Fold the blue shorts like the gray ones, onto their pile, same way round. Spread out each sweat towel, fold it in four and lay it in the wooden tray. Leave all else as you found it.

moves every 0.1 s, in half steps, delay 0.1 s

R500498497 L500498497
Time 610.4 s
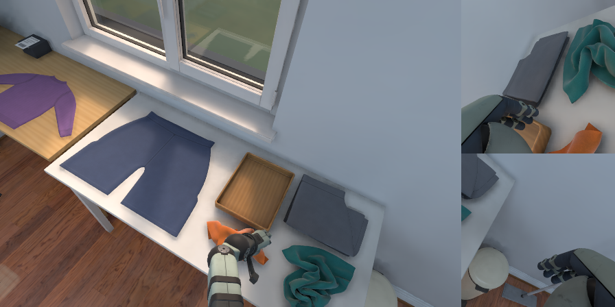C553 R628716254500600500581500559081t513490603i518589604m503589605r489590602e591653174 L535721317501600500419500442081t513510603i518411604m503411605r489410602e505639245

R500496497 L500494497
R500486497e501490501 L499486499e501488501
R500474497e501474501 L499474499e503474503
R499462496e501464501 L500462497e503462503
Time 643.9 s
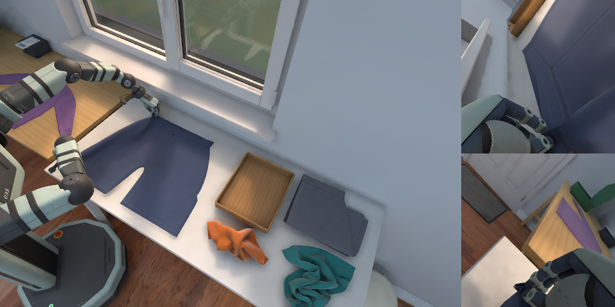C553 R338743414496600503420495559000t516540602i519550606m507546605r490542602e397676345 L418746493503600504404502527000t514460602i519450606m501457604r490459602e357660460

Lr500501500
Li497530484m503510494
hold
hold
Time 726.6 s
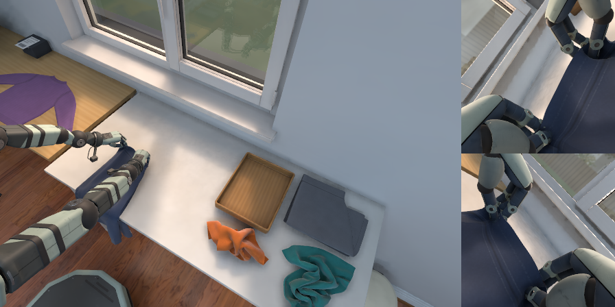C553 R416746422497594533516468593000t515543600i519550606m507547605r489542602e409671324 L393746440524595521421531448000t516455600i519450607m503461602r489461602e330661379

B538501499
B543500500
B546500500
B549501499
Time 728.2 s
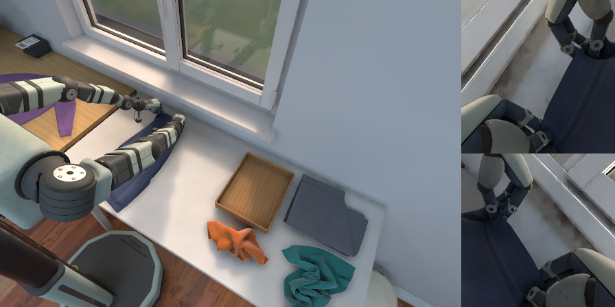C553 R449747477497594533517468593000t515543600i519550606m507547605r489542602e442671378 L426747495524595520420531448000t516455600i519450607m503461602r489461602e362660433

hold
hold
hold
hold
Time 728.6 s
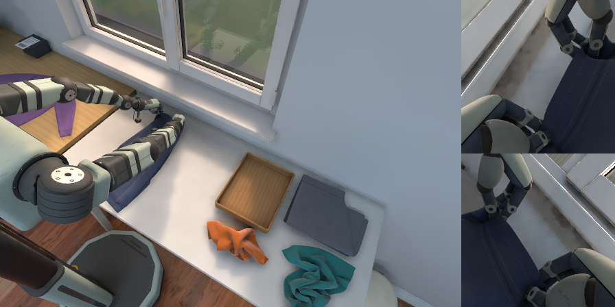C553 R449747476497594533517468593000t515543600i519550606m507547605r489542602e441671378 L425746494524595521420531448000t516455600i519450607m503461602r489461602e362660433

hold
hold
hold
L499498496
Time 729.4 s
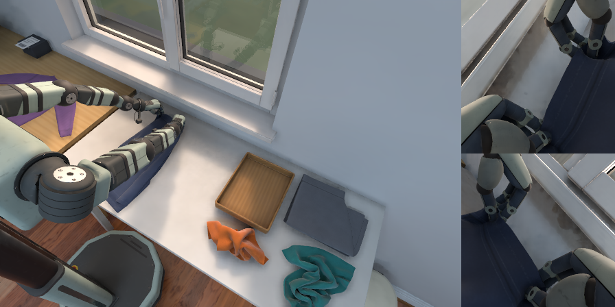C553 R449748477497594533517468593000t515543600i519550606m507547605r489542602e435674378 L426748495523595521420531448000t516455600i519450607m503461602r489461602e361664432

Rt498488504i499498499m497502500r500508500 Lt497514504i499502499m500490503r500491500
Rt498486504i499499499m499503500 Lt496518504i499501499m500489503r500492500
Rt498484504 Lt496520504i499502498m500489503r500495500
Rt499489502 Lt496516503m500493502
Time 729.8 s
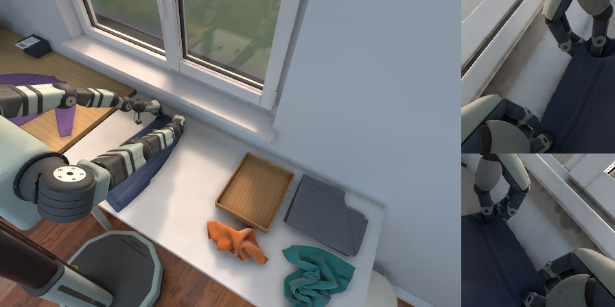C553 R449749477497594533517468593002t513535603i518550606m504549605r489549602e434674378 L425749495524595521420531448000t515462602i518449606m503454604r489453602e361666431

Rt500497501 Lt499504501m500499500
Ri500502500m500502500r500502500 Lt500501500i500497501m500499500r500497500
Rt500499500i500505500m500504500r500505500 L500494494t501500500i500495501m500497500r500495500
Re493500501 Lm500497500
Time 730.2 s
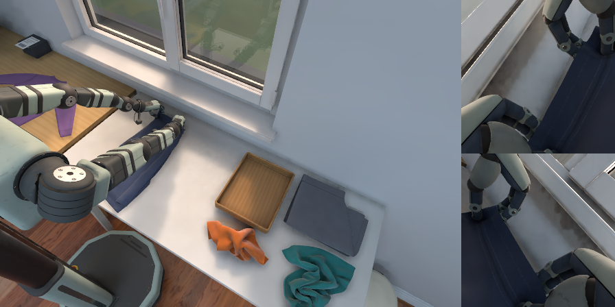C553 R449749477497594533517468593011t512526605i518550605m503550605r489550602e434674378 L425749495524595521420531448012t512474605i517450605m504449605r489450602e361666431

Ri500503500 L499494496
R499494493 Lt500501500
hold
Rt500499500m500501500
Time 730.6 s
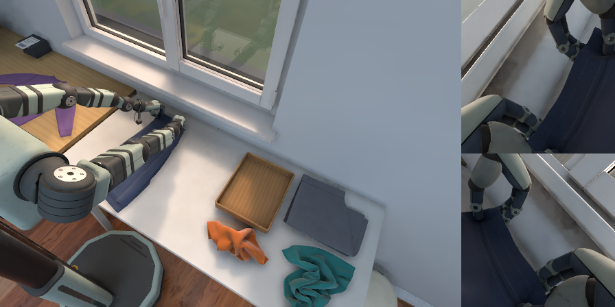C553 R449749477497594533517468593017t512525605i518554605m503554605r489555602e433674378 L426749495524595521420531448016t512475605i517446606m504446605r489446602e361666431

Rt500496500i500504500m500504500r500504500 Lt500504500i500497500m500496500r501496500
Rt500495500m500505500e513496499 L499494496t500505500i500495500m500495500r500495500
Ri500504500 Lr500496500
Lr500498500
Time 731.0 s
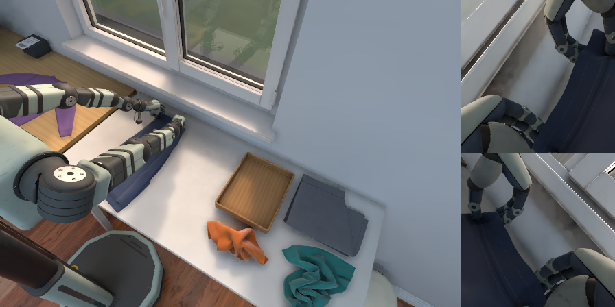C553 R449748477497594533517468593024t512521605i518558605m503558605r489558602e434674378 L426748495524595521420531448024t512479605i517443606m504442605r489442602e361666431

R499494493
hold
Rt501496500i500504500m500504500r500504500 Lt500504500i500497500m500497500r500496500
R497492494t501499500i500501500m500501500r500501500 L499494496t500501500i501500500m500499500r500499500
Rt500496500i500503500m500503500r500504500 L499492496t500504500i500497500m500497500r500497500
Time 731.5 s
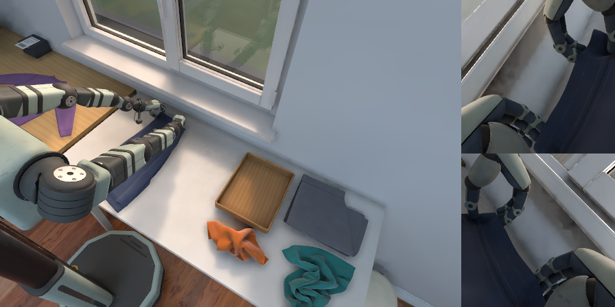C553 R449748477497594533517468593030t512518605i518560605m503561605r489560602e434674378 L426749495524595521420531448029t512482605i517440606m504440606r489439602e361666431

R500492494t500499500i500501500m500500499r500501500 L497492494t501500500i500500499m500500499r500500499
R500490494t500496500i500504500m500504500r500504500 L497490494t500504500i500496500m500496500r500497500
R500486494t500494500i500506500m500507500r500506500 L499484496t500506500i500494500m500493500r500494500
R503472492t500490500i500509500m500510500r501509500 L497470497t500510500i500490500m500490500r500490500
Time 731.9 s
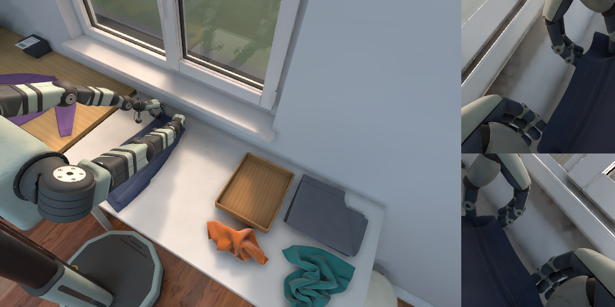C553 R449747477497594533517468593035t513516605i518563605m503563605r489563603e436673378 L426747495524595521420531448034t512484605i518437605m503437605r489437602e361664432

R501454490i500508500r501508500 L496454496i500492500m500492500
R503444489t500500499i500499500m500499500r500499500 L493446496t500499500i500501500m500501500r500501500
R501446487497498500500t500500499i500499500m500499500r500500499 L490446496497500503500t500500499i500501500m500501500r500501500
R503448486492498500500t500502500r500499500 L486448497494498506500t500497500
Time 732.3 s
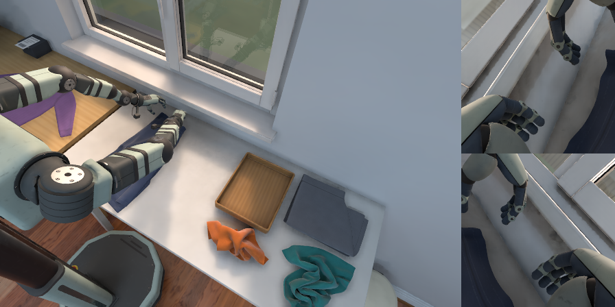C553 R450738476497594533517468593048t513509605i518569605m503569605r490570603e452667375 L425738495523595521420531448047t512490605i518431605m503431605r489431602e364651435

R504454479487498499500t500502500i500499500m500499500r500499500 L480454494492496508500t500498500i500501500m500501500r500501500
R506460469484498499500i500498500m500498500r500498500 L475460489490496510500i500502500m500502500r500502500
R508464460484498499500t500501500i500499500r500495500 L469464483490496510500t500499500i500501500m500501500r500504500
R510466453484496499500t500510499i500494499m500497499r500494500 L463466480490496510500t501490499i500506500m500503500r500506500
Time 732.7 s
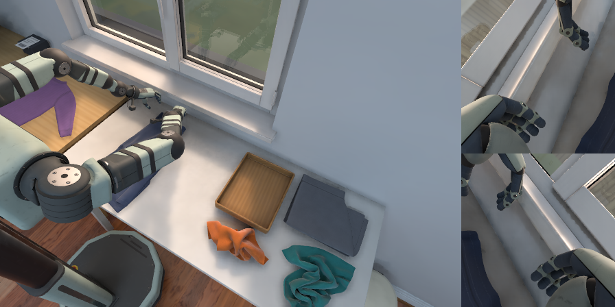C553 R451729471498597524515477596044t513511604i518567605m503568605r490568602e462657373 L420729493517597515420523445043t513488605i518433605m503432605r489432602e365636437

R511470443484496499500t500501500i500499500m500499500r500499500e540472472 L456470476492494511500t500499500i500501500m500501500r500501500
R513472436484498499500t500503500i500496500m500496500r500497500 L452474472490494513500t500497500i500504500m500505500r500503500
R513478428484498499500t500503500i500496500m500496500r500495500 L446478466489496511500t499497500i500505500m500505500r500505500
R514480424484498499500i500495500m500494500 L441480463490496510500t500496500m500505500r500505500
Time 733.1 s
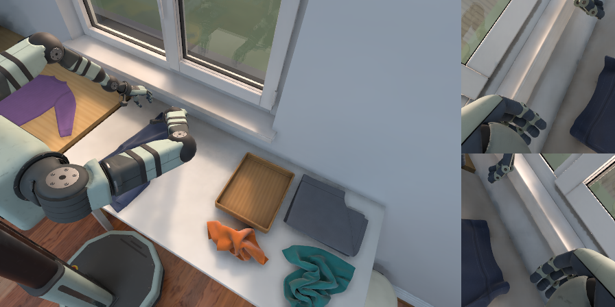C553 R454723458499599513513487598037t513515604i518564605m503565605r490564602e471650366 L411724488508599509421512440036t513484605i518436605m504436605r489436602e365623437

R514486421484498499500t500504500i500495500r500495500 L441486463490496510500t500496500i500505500m500505500r500505500
R514490426487498499500t500503500i500496500m500496500r500494500 L445490465492496508500t500496500i500505500m500505500r500505500
R511494441489498500500t500503500i500495500m500496500 L453494470493498507500t500496500i500505500m500505500
R508498455492498500500t500503500i500496500m500496500r500497500 L466498477494498506500t500496500m500505500r500503500
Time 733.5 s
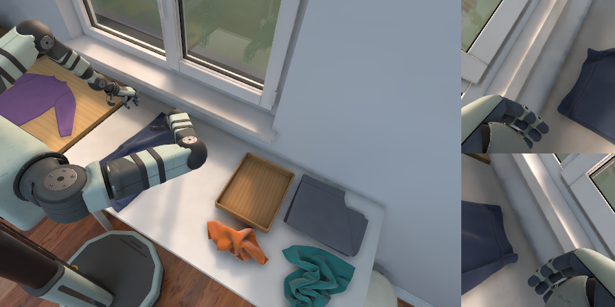C553 R458721442500600503512497599027t513519604i518558605m503559605r490557602e480645357 L398721480502600502422503438025t513479605i518443605m504442605r489443602e362613436

R503498475t500503500i500497500m500496500 L482500487t501491498i500506499m500503499
Rm500499500 Lt500499500i500501500m500501500
Rt501512497i500493498m500497499 Lt500497499i500502499m500501499
Rt499500500i500499500m500499500 Lt499502501i500498501m500500501
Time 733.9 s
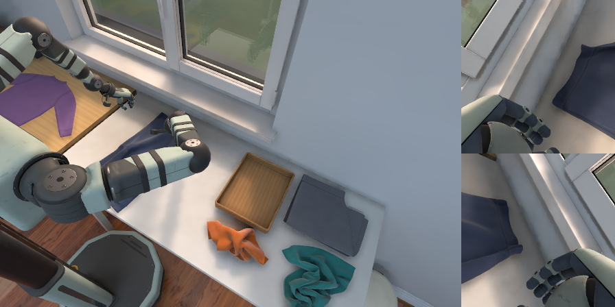C553 R459721438500600500511500599020t513523604i518555605m504556605r490555602e482643354 L395721478500600500422500437015t513474604i518447605m504445605r489445602e361611436

R497498497t500499500i500501500m500500501r500501500 L497498497500502500500t499502500i500498500m500499500
R490498487500496500500i500504501m500501501e501506496 L494498489500506500500r500499500
R483500477500490500500t500496501i500504501m500502501r500502500e506510486 L489498477500510500500t500502500i500498500
R473500465500484500500m500502500r500502500 L484498465500518500500t500502500i500498500m500498500r500498500
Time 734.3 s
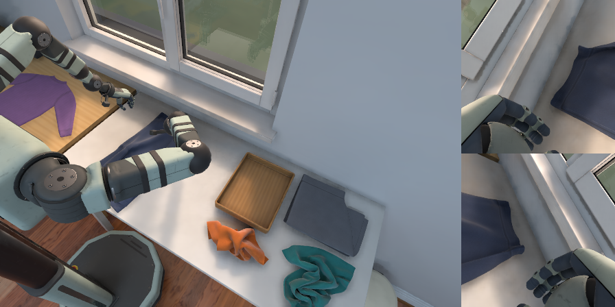C553 R457721436500600500509500600019t513524604i518554605m503555605r490556602e482643353 L395721477500600500420500439018t512476604i518445605m504445605r489445602e361611436

R466500455500480500500i500503500r500502500 L482500453500524500500t500503500i500498500r500498500
R458502446500478500500t500497500i500503500m500503500r500503500 L477504443500528500500t500503500i500497500m500497500r500497500
R453504442500476500500t500499500i500501500m500501500r500501500 L473506439500532500500i500498500m500498500r500498500
R450504442500474500500t500496500i500504500m500504500r500504500 L473506436500534500500t500503500i500497500m500497500r500497500
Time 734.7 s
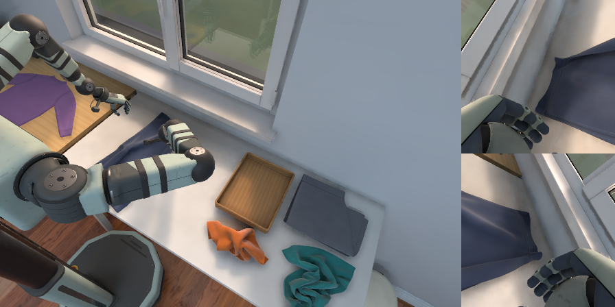C553 R450721426500600500494500600025t513521605i518558605m503558606r490558602e485643347 L390722467500600501411500455024t512479604i518443605m504442605r489442602e360609436

R450508442500472500500t500499500i500501500m500501500r500501500 L474508435499532501500
R450508445499472501500t500496500i500504500m500504500r500504500e507512476 L477510435497532500500t500504500i500496500m500497500r500496500
R450510445499474501500t500499500i500501500m500501500r500501500 L476510436499532499500t500502500i500498500r500498500
R449510443500474500500t500496500i500504500m500504500r500504500 L476512436500532500500t500504500i500496500m500496500r500496500
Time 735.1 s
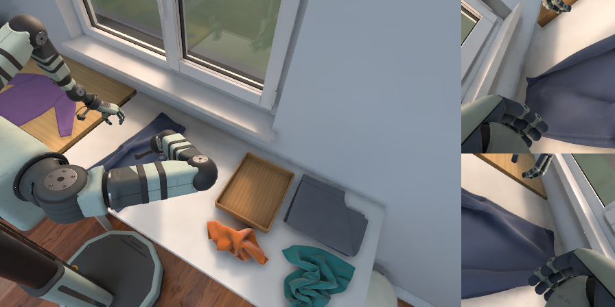C553 R439723414500600500474500596030t512518604i518561606m503561606r490561602e487644341 L385723453500600500403500478030t512482604i518439605m504439605r489439602e359610437

R449512443500474500500t500499500i500501500m500501500r500501500 L477512435500532500500t500502500i500499500m500498500r500499500
R448512445500474500500t500496500i500504500m500504500r500504500 L477512432499534501500t500504500i500496500m500496500r500496500
R449514446500472500500t500499500i500501500m500501500r500501500 L477514432499534501500t501502500i500499500m500499500r500499500
R449514446499472501500t500496500i500504500m500504500r500504500e499518490 L477514432500532500500t501505500i500495500m500496500r500496500
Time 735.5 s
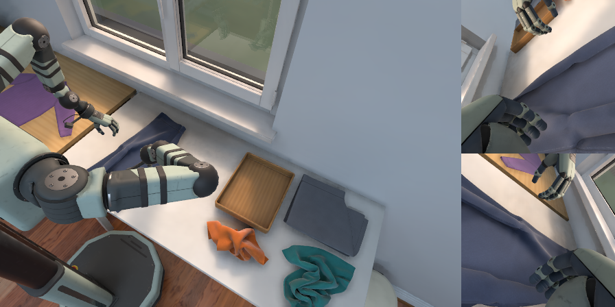C553 R429726403501600500455500589036t512515604i518564606m503564606r489564602e488646338 L381726439500600500400500502036t512485604i518436605m503436605r489436602e358613438

R449514449499474501500t500499500i500501500m500500499r500501500 L477516435499532499500t500502500i500499500m500499500r500499500
R449518449501474501500t500496500i500504500m500504500r500504500 L477518435499532499500t500504500i500496500m500496500r500496500
R449522449503474503500t500499500i500501500m500501500r500501500 L479522434497532497500t500501500i500499500m500499500r500498500
R446526449503474503500t500496500i500504500m500504500r500504500 L480528432497532497500t500504500i500496500m500496500r500496500
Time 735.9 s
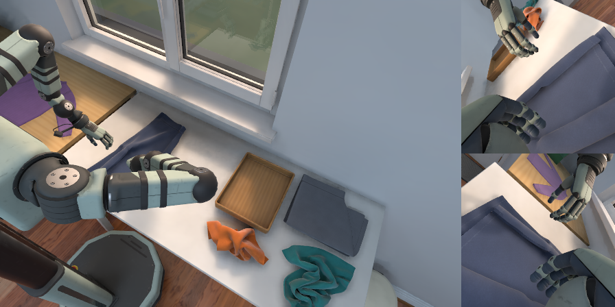C553 R418730392500600501438499579041t512513605i518567606m503566605r489567602e487650336 L376730425501600500403501526043t513488604i518433605m503433605r489433602e359618439

R446532452501474501500t500499500i500501500m500501500r500501500 L482532431499532496500t500501500i500499500m500499500r500499500
R450532456501476501500t500495500i500504500m500504500r500504500 L483532435499530496500t500504500i500496500m500496500r500497500
R456530462501480501500t500498500i500501500m500501500r500501500e487536501 L483530443497526497500t500501500i500499500m500499500r500499500
R465524468501484501500t501495500i500504500m500504500r500504500 L487524453499520499500t500503500i500497500m500497500r500497500
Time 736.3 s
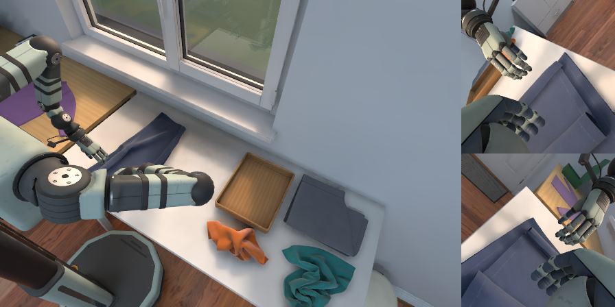C553 R407736382498600502425497566047t512510605i518569606m503569605r489570603e485656337 L373737411503600498412504547048t513491604i518430605m503430605r489430602e361627439

R475516477501488501500t501495500i500505500m500505500r500505500 L491516466500514497500
R487508487 L496508482
R494504494500498500500t500497500 L497504494500502500500
hold
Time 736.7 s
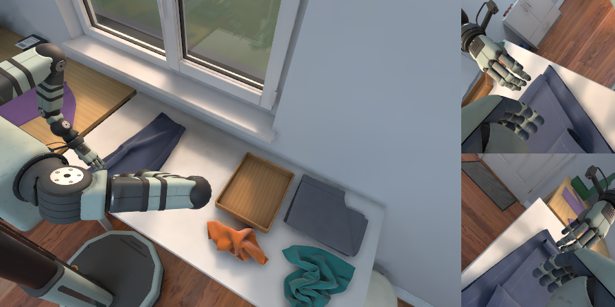C553 R403740378497600502420497561057t513505605i518574606m503574605r489575603e483661337 L371740405505600498416505554052t512493604i518428605m503428605r489428602e362633439

hold
R501502499 L501502499
R503506500 L503506497
R504512499500498500500 L506512494
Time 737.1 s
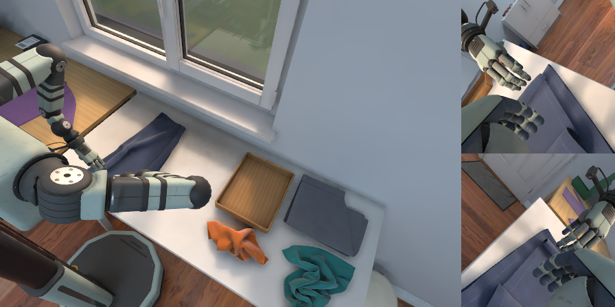C553 R403740378497600502420497560058t513504605i518575606m503575605r489575603e483661337 L372740406504600498416505554052t512493604i518428605m503428605r489428602e363633439

R504518499t500499500m500501500 L508518494500498500500t500501500i500499500m500499500r500499500
R504522499500498500500 L508520494
R504524499 L507522496500498500500
R504524499500498500500 L503524497500498500500
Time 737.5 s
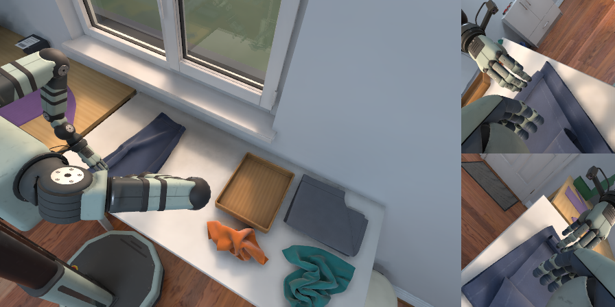C553 R404744378497600502420497559059t513503605i518575606m503575605r489575603e483663337 L374744405504600498416505554054t512494604i518427605m503427605r489427602e364637438

R500524497 L500526497
R499522499 L499522499
R499520499 L499520499
R499514499 L499516499
